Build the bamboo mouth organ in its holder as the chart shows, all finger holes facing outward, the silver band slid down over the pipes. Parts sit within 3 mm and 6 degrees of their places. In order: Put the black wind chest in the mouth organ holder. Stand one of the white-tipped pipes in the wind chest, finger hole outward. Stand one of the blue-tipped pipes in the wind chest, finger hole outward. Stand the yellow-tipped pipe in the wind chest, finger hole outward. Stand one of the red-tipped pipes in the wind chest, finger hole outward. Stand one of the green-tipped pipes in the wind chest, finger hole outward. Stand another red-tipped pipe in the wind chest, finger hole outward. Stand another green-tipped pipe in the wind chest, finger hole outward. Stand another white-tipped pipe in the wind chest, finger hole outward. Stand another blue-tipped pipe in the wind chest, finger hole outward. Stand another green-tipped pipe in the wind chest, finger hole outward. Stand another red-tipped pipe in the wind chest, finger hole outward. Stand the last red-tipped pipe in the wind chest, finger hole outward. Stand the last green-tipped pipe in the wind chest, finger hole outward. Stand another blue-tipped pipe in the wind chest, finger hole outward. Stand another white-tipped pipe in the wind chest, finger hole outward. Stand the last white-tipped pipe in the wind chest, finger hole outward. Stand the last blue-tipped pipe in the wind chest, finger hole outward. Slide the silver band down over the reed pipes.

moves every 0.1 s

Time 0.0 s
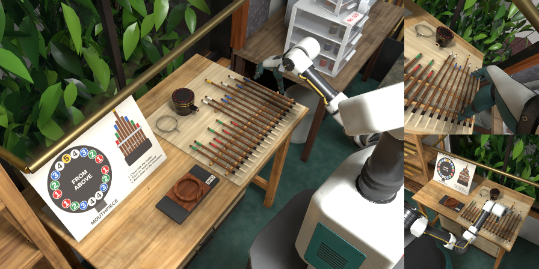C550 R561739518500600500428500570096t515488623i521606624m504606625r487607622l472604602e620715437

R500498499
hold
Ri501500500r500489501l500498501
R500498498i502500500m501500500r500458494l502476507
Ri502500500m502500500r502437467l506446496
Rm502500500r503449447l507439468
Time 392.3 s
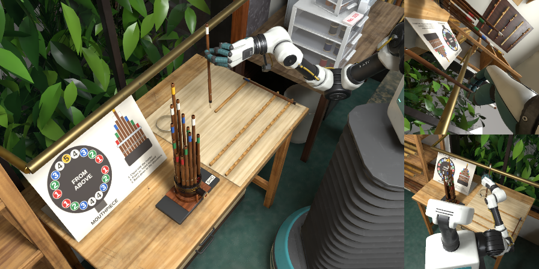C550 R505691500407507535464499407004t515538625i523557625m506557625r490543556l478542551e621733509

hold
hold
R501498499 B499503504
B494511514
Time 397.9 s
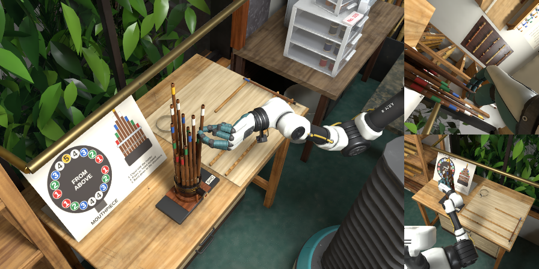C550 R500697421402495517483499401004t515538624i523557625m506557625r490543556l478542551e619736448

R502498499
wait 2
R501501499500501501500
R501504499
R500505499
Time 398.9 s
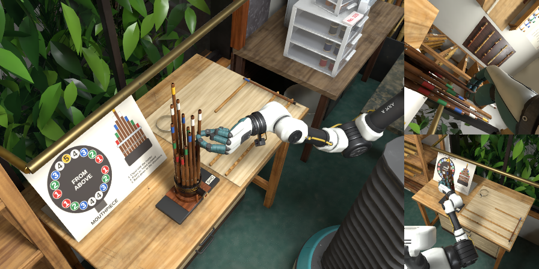C550 R498702421402497518482500402004t515538624i523557625m506557625r490543556l478542551e620736447

R500506499
R501504500
hold
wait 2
Rt501507498i500496499m500496499
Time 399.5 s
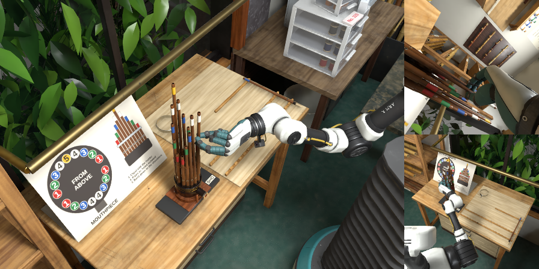C550 R498704421402498518482500402004t515538624i523557625m506557625r490543556l478542551e620736447

Rt501500500i500499500m500499500
Rt500498500i500502500m500502500
Rt500496500i500504500m500504500
Ri500504500
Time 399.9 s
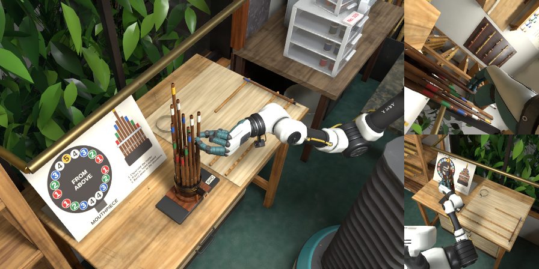C550 R498704421402498518482500402009t515535625i524559626m506559625r490543556l478542551e620736447

R501498499m500502500
Rr500499502l500499501
Rr500498506l501498505
Rr500498504l500498504
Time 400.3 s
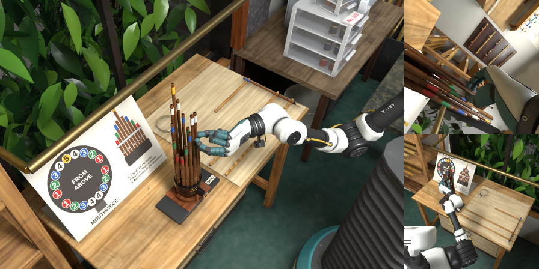C550 R498704421402498518482500402013t515533625i524561626m506561626r490542558l478541552e620736447

Rr500497504l501498504
Rr500499505l501498503
hold
Rl500500502
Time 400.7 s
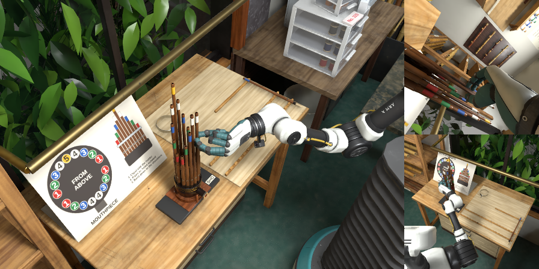C550 R498704421402498518482500402013t515533625i524561626m506561625r490540564l479538557e620736447

Rr500500502
R508498498
R519498496l500501501
R526506497500499497500
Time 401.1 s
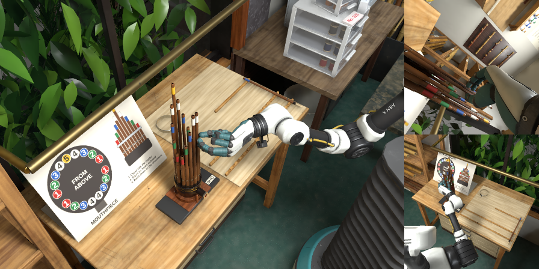C550 R501704420402498518482500402013t515533625i524561626m506561625r490540566l479538558e623737447

R525519500499498492500
R521529505499497487500
R518536510498495482500
R514536514497494479500
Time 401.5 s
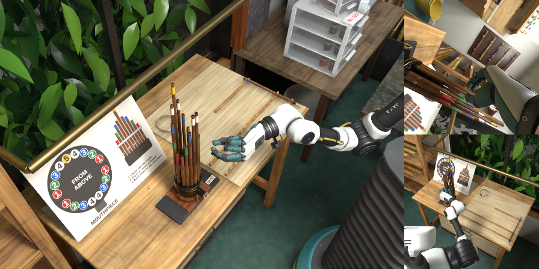C550 R510716422402516513487501401013t515533625i524561626m506561626r490540566l479539559e630739454

R510533517497494478500
R507530519497494478500
R504527521497494478500
R503525524497495478500
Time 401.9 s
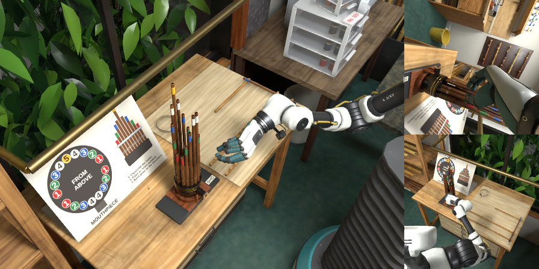C550 R514731430411546503496500400013t515533625i524561626m506561626r490540566l479539559e627733473

R503522527497496478500
R505520529497497478500
R507519530497497477500
R509517532496498477500
